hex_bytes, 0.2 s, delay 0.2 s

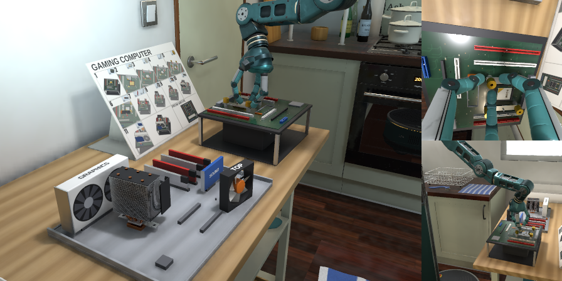R 114 344 1066, -16 99 1, -54 -10 84, 31, tips 0 -24 153, 21 12 152, -20 12 152. Base. Camera 488, 0 41 91, 100 0 0

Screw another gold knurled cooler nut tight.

8037FE8078C97392F2C91800800800800800800800800800800800800
